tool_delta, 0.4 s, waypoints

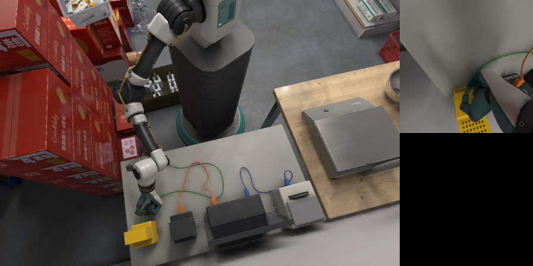R -259 954 15, -39 27 -88, 50 86 5, 0, tips 18 35 106, 19 54 107, 7 44 65, -10 42 57, -22 41 52. Base. Camera 1844, -2 93 37, 100 3 0

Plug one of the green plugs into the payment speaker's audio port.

R500500500500500500512t499493500i498511500m500499508r500498507l501498507 B500500500
